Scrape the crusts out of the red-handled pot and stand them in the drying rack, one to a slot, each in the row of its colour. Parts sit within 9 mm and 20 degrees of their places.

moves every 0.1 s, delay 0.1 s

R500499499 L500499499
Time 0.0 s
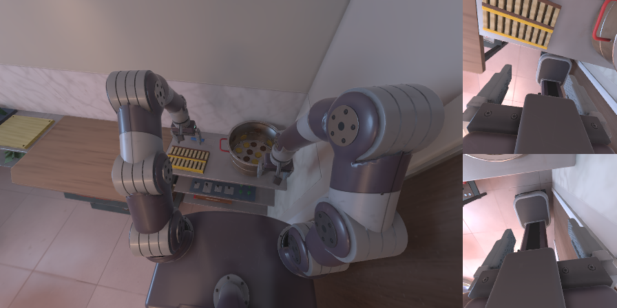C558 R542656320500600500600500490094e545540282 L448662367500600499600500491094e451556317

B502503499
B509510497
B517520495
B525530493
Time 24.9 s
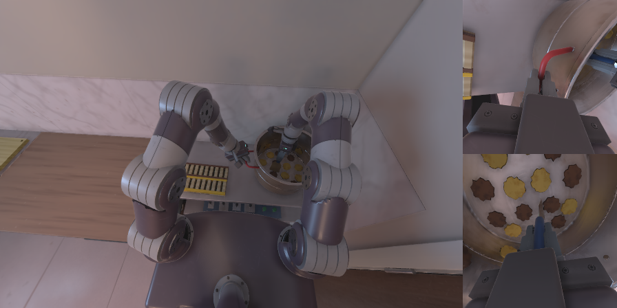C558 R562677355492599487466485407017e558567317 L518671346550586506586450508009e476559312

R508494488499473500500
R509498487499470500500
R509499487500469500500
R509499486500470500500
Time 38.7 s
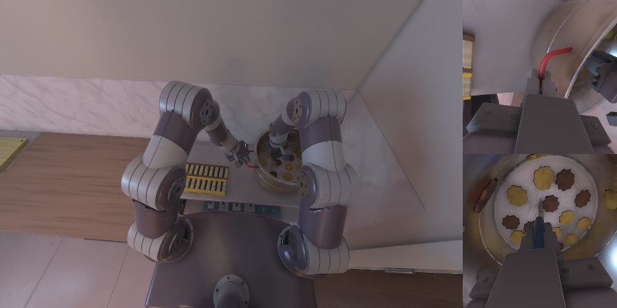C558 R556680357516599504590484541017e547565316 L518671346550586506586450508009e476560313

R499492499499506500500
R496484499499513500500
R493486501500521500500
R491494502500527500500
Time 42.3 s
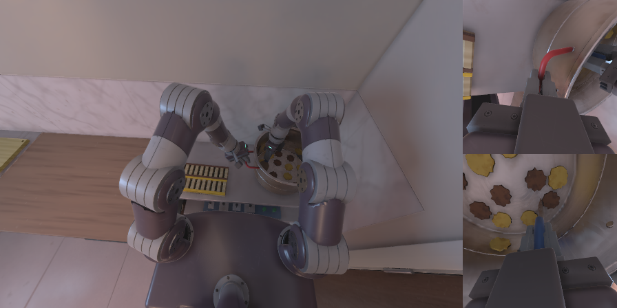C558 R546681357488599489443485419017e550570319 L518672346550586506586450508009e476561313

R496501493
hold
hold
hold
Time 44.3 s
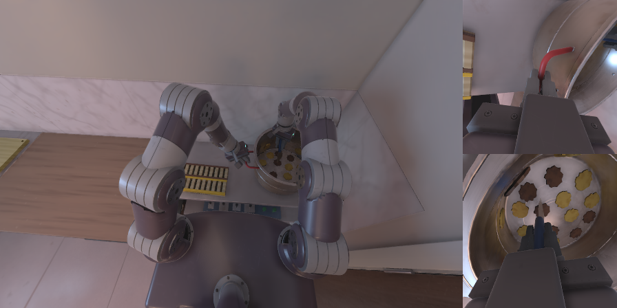C558 R566676370510599488582485445017e554576323 L518672346550586506586450508009e476561312

R518499506500469499500
R517499505501471499500
R510499502501482500500
R503498500500494500500
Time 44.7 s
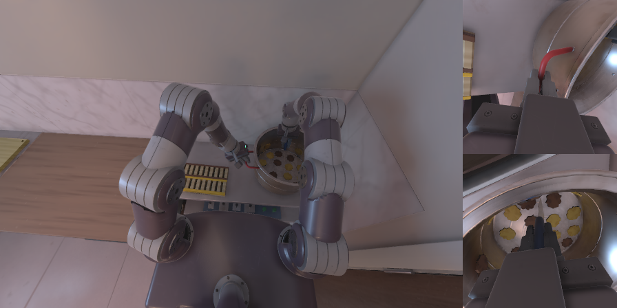C558 R573676372514599494597485480017e556575323 L518672346550586506586450508009e476561312

hold
hold
R500506498
R500512498
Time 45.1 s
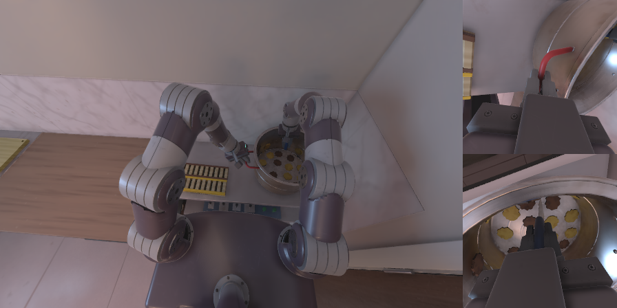C558 R573677373515599493597484481017e556576323 L518672346550586506586450508009e476561312

R500511499
R501507498
R505503498
R510501496
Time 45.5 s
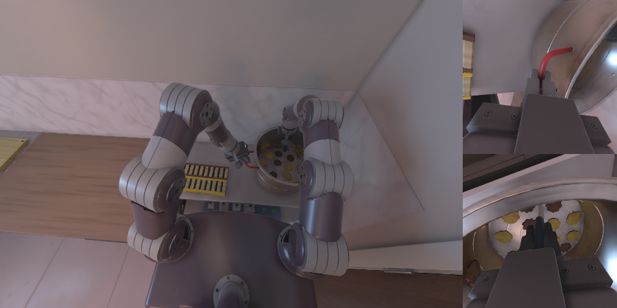C558 R574681373515599494597484481017e557578324 L519672346550586506586450508009e476561312

R512501496
R512501496
R507501497
hold
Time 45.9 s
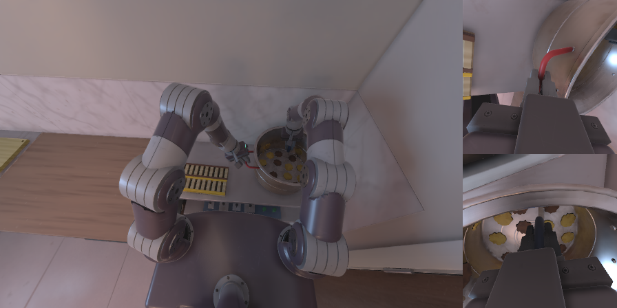C558 R578681372515599494597484481017e560578324 L518672346550586506586450508009e476561312

R500501498
hold
R499500498499499500500
R495492495499494500500
R489484490500488501500
R482485486500480501500
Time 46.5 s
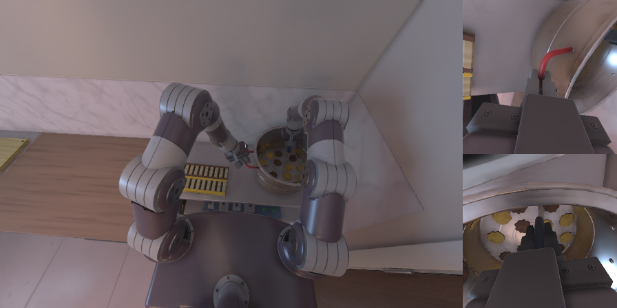C558 R577679370515599494598484487017e558574321 L518672346550587506586450508009e476560312

R477493482500474501500
R475498481500471501500
R476499481499470501500
R476499482499470501500
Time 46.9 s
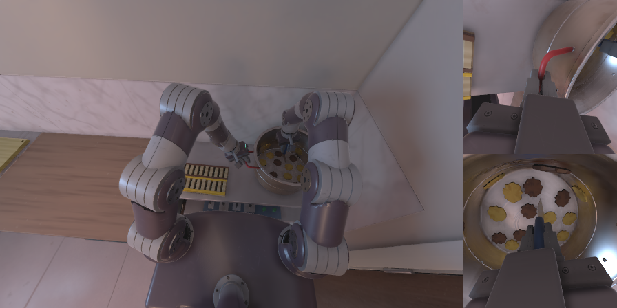C558 R567676364515599501596486526017e553566317 L518672346550586506586450508009e476561312

R477499483499470501500
R477499483499470501500
R477498484499471501500
R478498485499471501500
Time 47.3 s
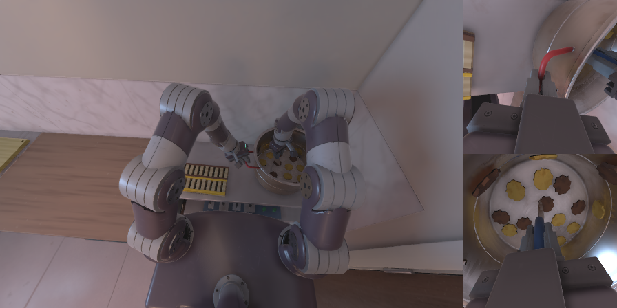C558 R557676357512599506574487566017e548562312 L518672346550586506586450508009e476561312

R478499485499470501500
R478499486499470501500
R479500488499473501500
R487506492499483501500
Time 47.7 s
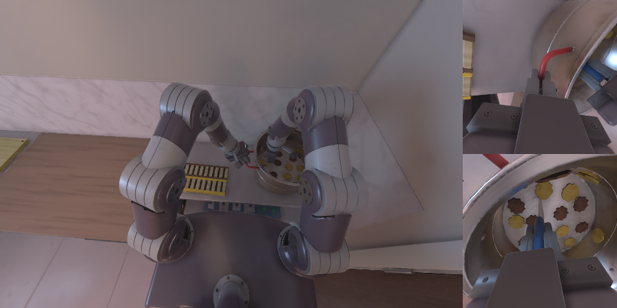C558 R547676351508599509538489592017e543559310 L518672346550586506586450508009e476561312

R496511496
R500510500
R501507501
R502503505
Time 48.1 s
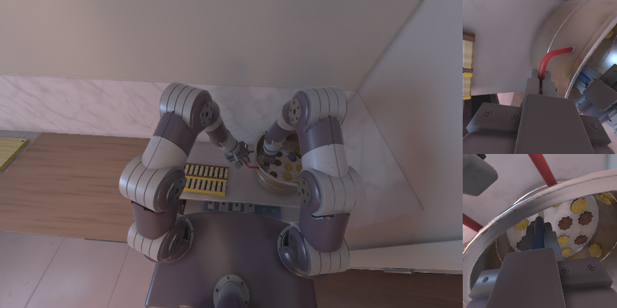C558 R545680350506599509529490595017e543562312 L518672346550586506586450508009e476561312

R503501508
R503501511
R503501510
R503501508
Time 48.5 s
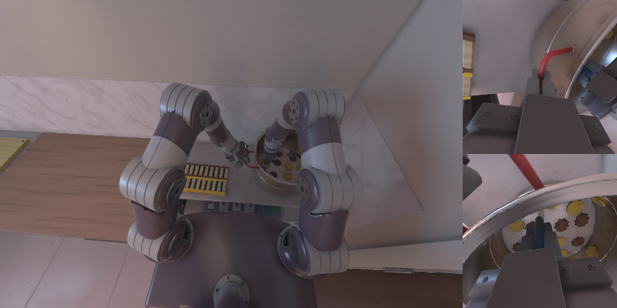C558 R546680354505600507529492595017e544563314 L518672346550586506586450508009e476561313

hold
hold
hold
R507492501500499499500
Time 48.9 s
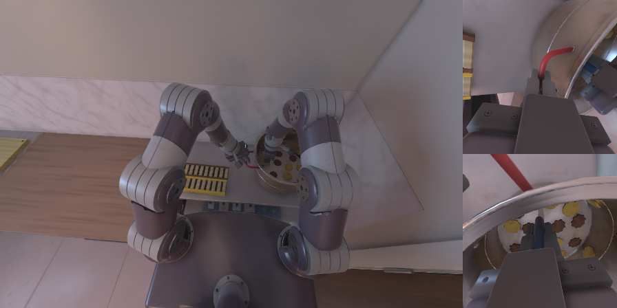C558 R547680355506599509529490595017e544564314 L518672346550586506586450508009e476561313

R514484504501497499500
R523486509502494500500
R530495511502493500500
R533499513502493499500
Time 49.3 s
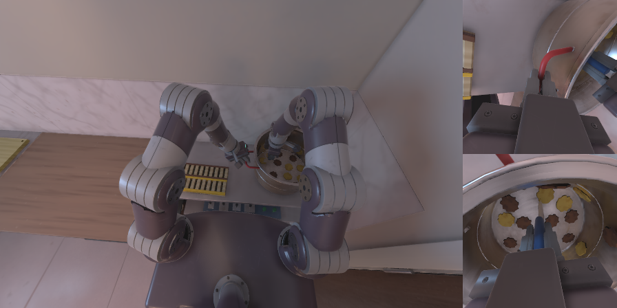C558 R554676358506599511523488597017e550562313 L518672346550586506586450508009e476561312

R534499513502492499500
R534499513502492499500
R531500512503493499500
R519505507502496499500
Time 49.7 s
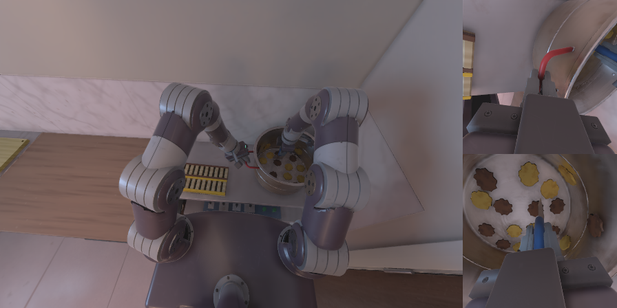C558 R569676364505599514512486598017e559564314 L518672346550586506586450508009e476560312

R506511502
R500510500
R499507500
R499503504
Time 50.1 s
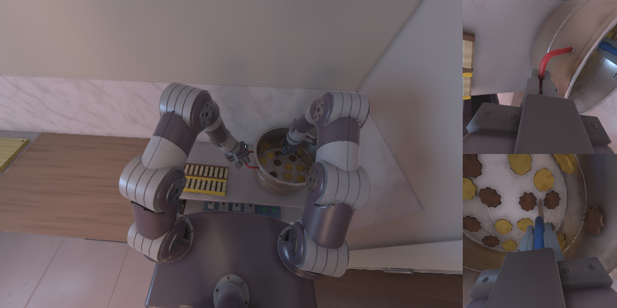C558 R572680365505599515509485598017e560567316 L518672346550586506586450508009e476561312

R500501508
R500501510
R500501509
R500501505
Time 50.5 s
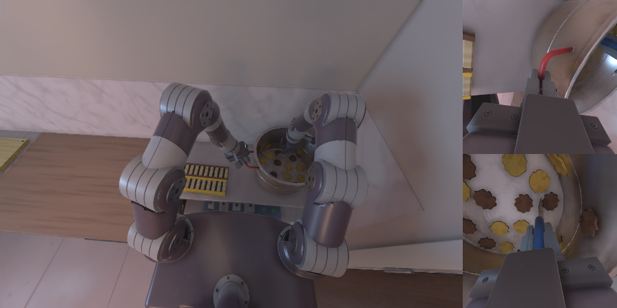C558 R573681369505599515509484598017e560569318 L518672346550586506586450508009e476561313

hold
hold
hold
R498492497500495500500
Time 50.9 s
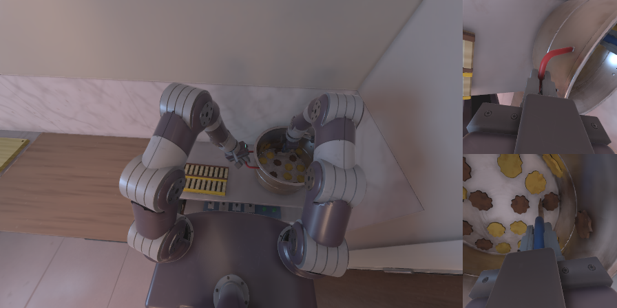C558 R573681370505599515509484598017e560570318 L518672346550586506586450508009e476561312

R496484495500489500500
R494486494500484500500
R492494492500479500500
R491498492500476500500
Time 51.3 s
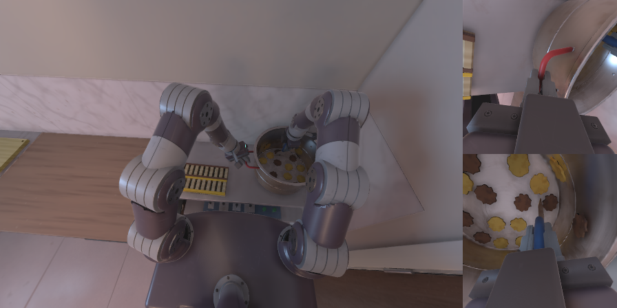C558 R571676368502599516491484598017e560566315 L518672346550586506586450508009e476561312

R490499492500476500500
R490499493500476500500
R491500493500478500500
R494505495500486500500
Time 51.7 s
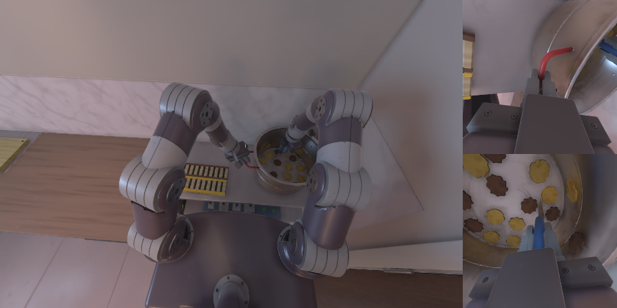C558 R567676366497599516456484589017e559565314 L518672346550586506586450508009e476561312

R498511498
R499511500
R499507501
R497502503
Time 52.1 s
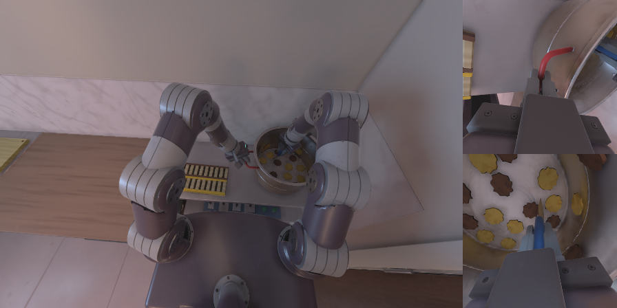C558 R566681365495599515449484585017e560567316 L518672346550587506586450508009e476561312

R495501506500500500500
R494501508
R493502509
R494502507
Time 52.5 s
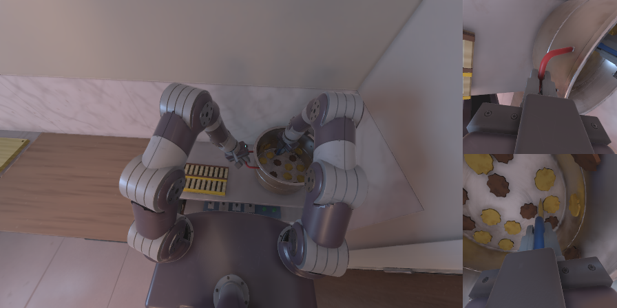C558 R564680368496599513449487585017e558569318 L518672346550586506586450509009e476561313

hold
hold
hold
R500492492500499500500
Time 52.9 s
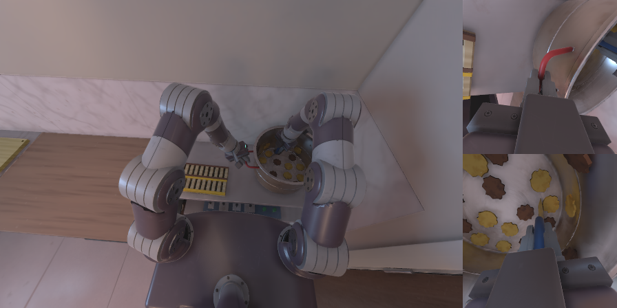C558 R563681369495599515449484585017e558569318 L518672346550587507586450509009e476561312

R500484483499496499500
R499485471499494499500
R498493463499492499500
R498498460499491499500
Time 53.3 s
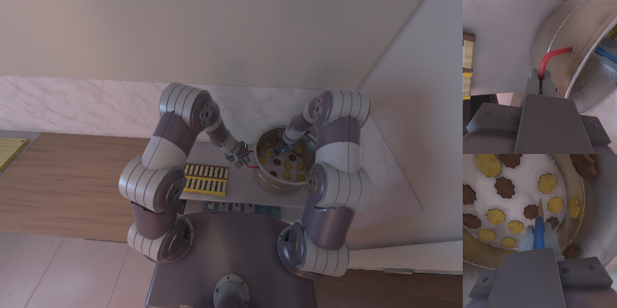C558 R563676360495599515444485581017e558561311 L518672346550587506586450509009e476560312

R499499459498491499500
R499499459498491499500
R498499459498490499500
R498499459498490499500
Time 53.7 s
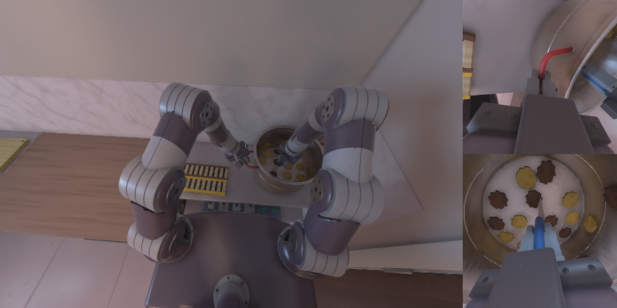C558 R562676343495599512432487573017e558556304 L518672346550587506586450509009e476560312

R498500462498491499500
R498506476
R499511491
R499511498
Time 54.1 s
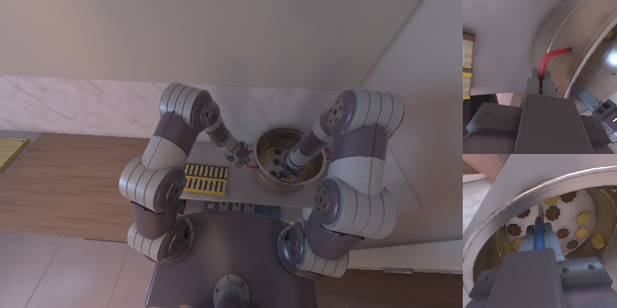C558 R561678331495599509425490566017e558557301 L518672346550587506586450509009e476561313

R499507500
R495503502e496507497 Le500501502
R492501505
R491501507
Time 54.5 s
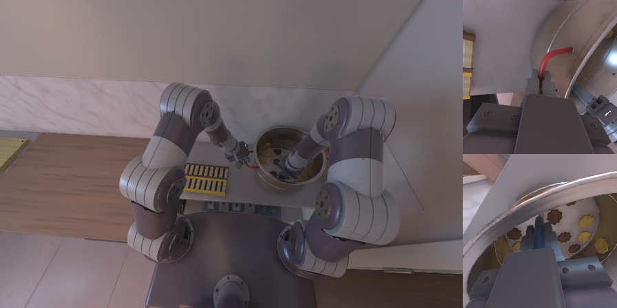C558 R560680332494599509425490566017e557558300 L518671346550587506586450509009e476560313

R491501507
R492502506502500502500
hold
hold
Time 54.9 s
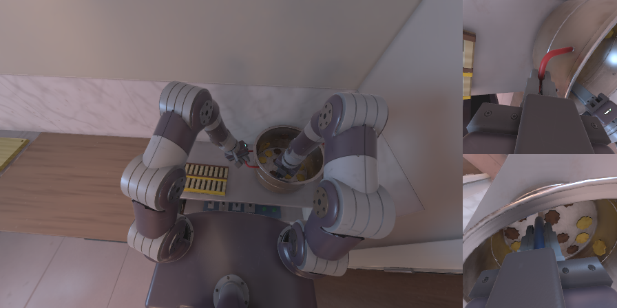C558 R558679334495600508425491565017e556559301 L518671347550587506586450509009e476560313

hold
R500495507503503501500
R500488515506506503500
R500482529507509504500
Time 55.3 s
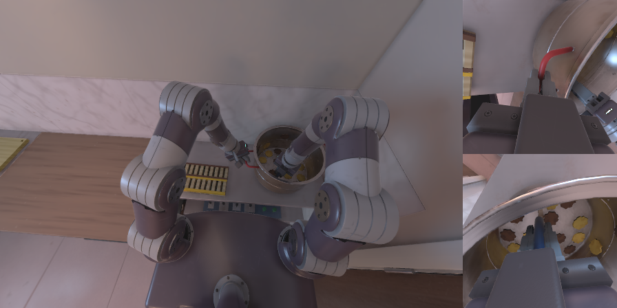C558 R557678336493599512427487567017e556558299 L518671346550587506586450509009e476560312

R501478542508510505500
R502477548508510506500
R503476550508510506500
R503476549509510507500
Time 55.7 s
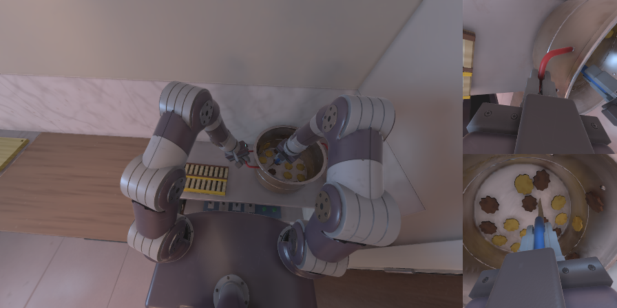C558 R558669354488596524439474575017e557558301 L518671346550587506586450509009e476560312

R501477546509511508500
R497483536508510507500
R494490524506507505500
R494494516504504503500
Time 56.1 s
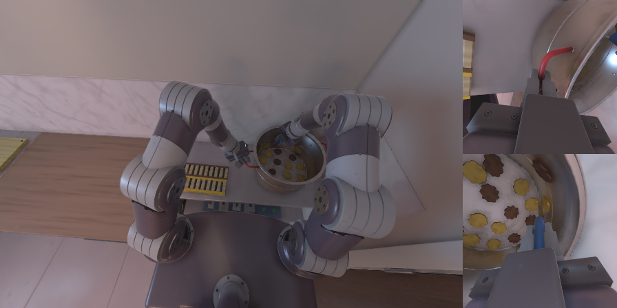C558 R558662372483592536454460579017e558560303 L518671346550587506586450509009e476560312

R494497510
R496499505
hold
hold
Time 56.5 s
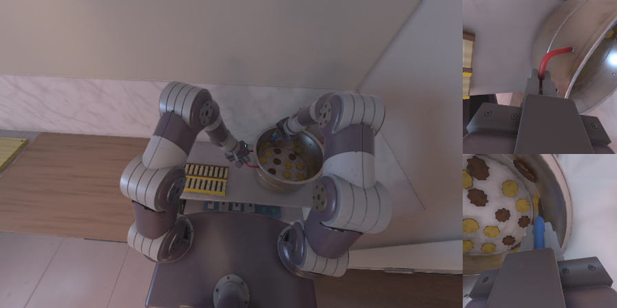C558 R557661376483591537457459580017e557560305 L518671346550587507586450510009e476560312

hold
R499500502
R500503503
R500504503
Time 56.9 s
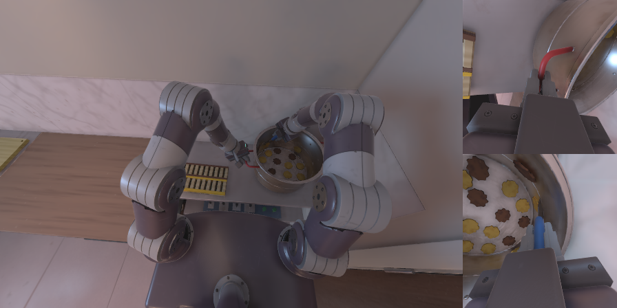C558 R557662376483591537457459580017e557561306 L518671347549587507586450510009e476560313

R499504502
R498504502
R499503502
R499503502
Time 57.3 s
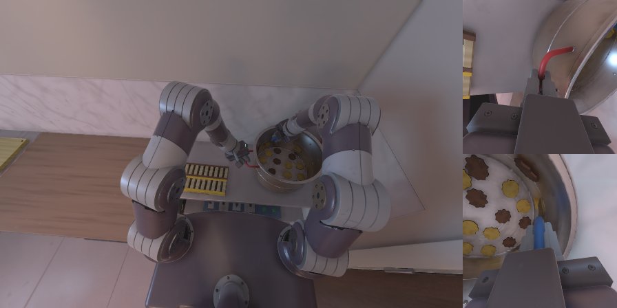C558 R557665376483591537457459580017e557563307 L518671347549587507586450510009e476560313

R499504502
hold
hold
hold
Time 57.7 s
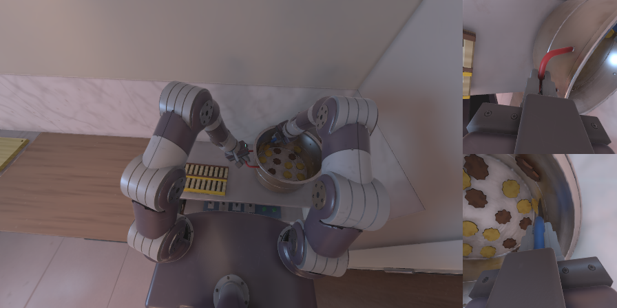C558 R557666376483591537457459581017e557563307 L518671346549587507586450510009e476560312

R499506501
R500512500
R500510500
R500505500
